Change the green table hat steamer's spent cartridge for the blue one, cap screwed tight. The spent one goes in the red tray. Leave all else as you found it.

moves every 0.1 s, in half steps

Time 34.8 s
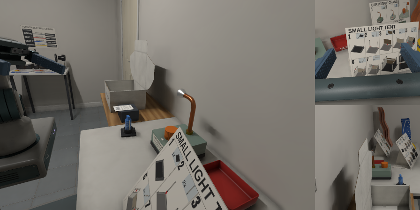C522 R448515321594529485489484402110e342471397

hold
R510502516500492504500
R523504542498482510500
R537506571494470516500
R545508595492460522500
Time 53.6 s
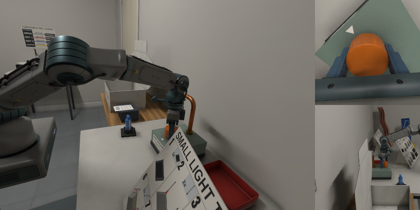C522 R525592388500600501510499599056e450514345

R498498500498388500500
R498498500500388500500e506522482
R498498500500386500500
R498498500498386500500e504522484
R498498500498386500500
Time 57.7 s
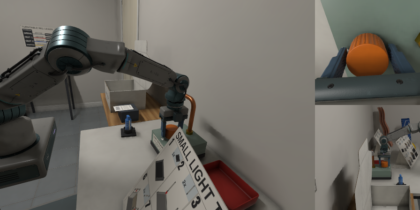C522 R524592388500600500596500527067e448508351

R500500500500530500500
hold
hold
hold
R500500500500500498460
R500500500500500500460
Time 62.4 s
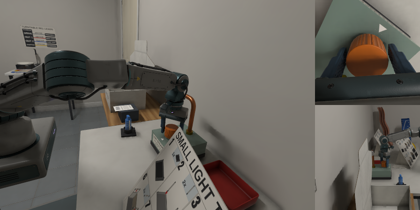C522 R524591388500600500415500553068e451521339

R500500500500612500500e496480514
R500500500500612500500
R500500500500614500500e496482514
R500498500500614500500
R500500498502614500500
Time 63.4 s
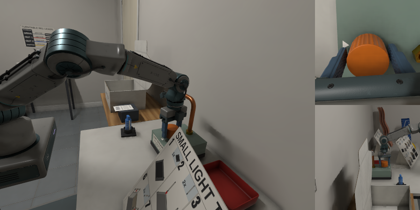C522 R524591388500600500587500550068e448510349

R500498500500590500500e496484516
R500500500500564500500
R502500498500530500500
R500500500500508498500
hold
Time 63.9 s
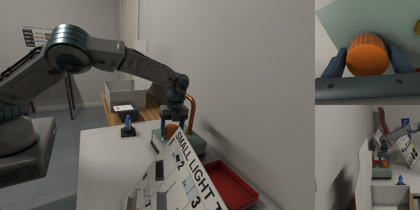C522 R524591388501600500599499514068e448507351

hold
hold
R500500500500500500460
R500500500500500500460
R500500500500500502460
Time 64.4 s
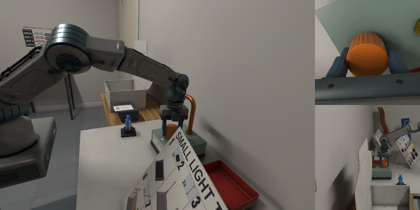C522 R524591388501600500599499514057e448507351

R500500500500500500490
R500500500500482500490
R500498500500452502490
R498498500500424500500e504514482
R498498500500402500500
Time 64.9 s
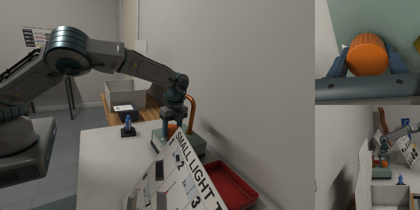C522 R525591388501600500586499551057e448509349

R498498500500390502500e508522478
R498498500498388500500
R498498500498386500500e506522478
R498498500498386500500
R498498500498386500500
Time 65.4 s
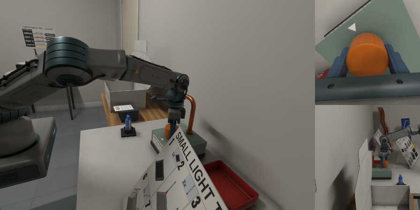C522 R525591388500600501500499600057e450514344

R498496500498386500500e506522484
R498496500498386500500
R498496498498386500500
R498496498498386500500e504520486
R498496498498388500500
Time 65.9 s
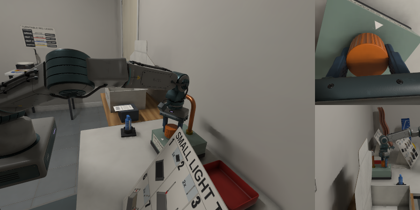C522 R524591389500600501414499551057e451520340

R498496498498388498500e504520486
R498496498498386498500
R498496498498386498500
R500494498498386498500e504518490
R500494498498394498500
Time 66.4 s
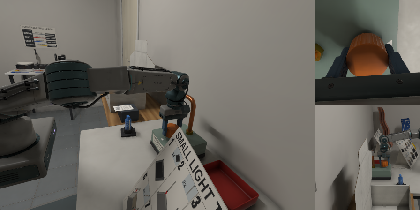C522 R524590388500600500412500452057e453525337

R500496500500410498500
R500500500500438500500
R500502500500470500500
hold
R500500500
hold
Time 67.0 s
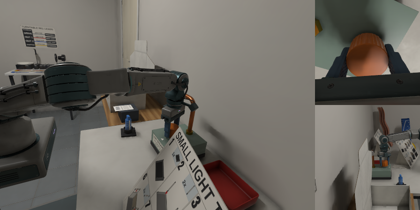C522 R524590388501600500436500423057e453527336

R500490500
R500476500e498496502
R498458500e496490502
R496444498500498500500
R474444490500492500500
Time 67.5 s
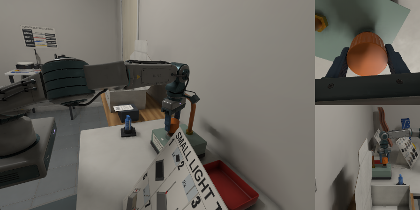C522 R524580388501600500437501423057e452524337

R440460473500484502500
R415478459500476502500e447468425
R401492455500470502500e439476415
R397504455500468502500e433482415
R395512455500468502500e431488419
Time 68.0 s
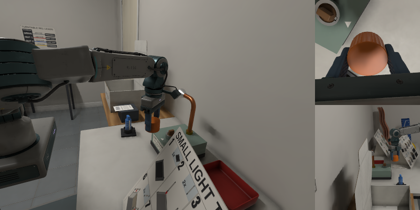C522 R500577377501600500457501410057e438516319

R405532457500468502500e441504427
R422562465500466502500e457524437
R448590477500468502500e481542454
R474604490500472502500e502550472
R492604496500478500500e514552484
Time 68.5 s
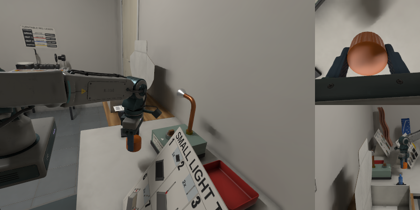C522 R486597371500600500483500401057e429523304

R498594500500482500500e518554490
R498578500500488500500
R500562500500494500500
R500544500500496500500
R500526500
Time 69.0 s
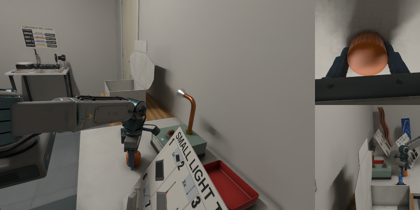C522 R486613371500600500492500400057e433533303

R500516500
hold
hold
R502502500500500500500
hold
hold
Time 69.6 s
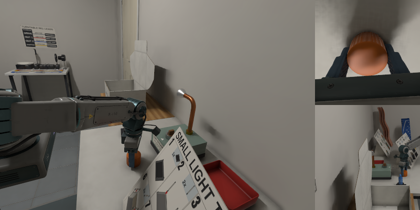C522 R486613371500600501492501400057e433533303

hold
R500500500
hold
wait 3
R500500500500500500513
hold
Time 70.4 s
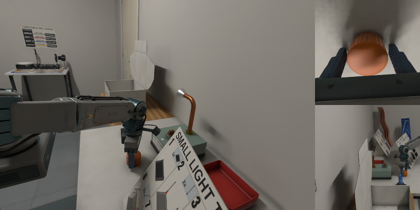C522 R486613371500600501492501400070e433533303

hold
hold
R500490500
R498472500
R500444502502496492500
R504416504506488480500e458462479
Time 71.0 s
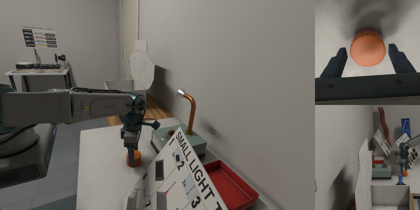C522 R486605371504600502494502400070e431529303

R508398506510480468500e442462469
R512394506513474462500e436470465
R524404510511472458500e446482469
R542420519509472458500e466496478
R566444531509474456500e494512490
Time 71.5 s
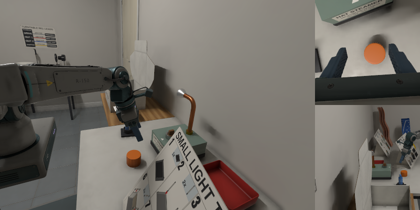C522 R493580374537592516520509402070e418522296

R585468541507476456500e518524500
R597486545507478456500e536534510
R597496545505480460500e542540513
R585502539502484466500e540538515
R568502531500488472500e534532514
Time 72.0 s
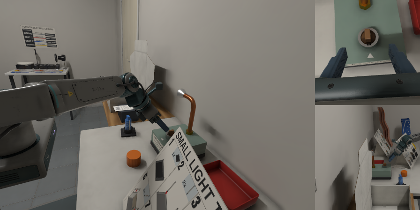C522 R516577385562574527539502408070e426530298

R542502521500492482500
R518500508
R504502502
hold
hold
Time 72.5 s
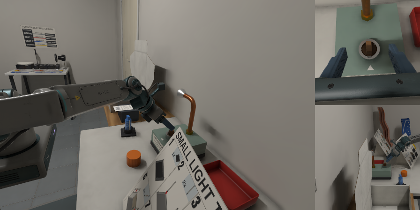C522 R520577386565570529541499409070e429533299

hold
R514522504502500498464
R528544510
R532550510
R524540508e522530510
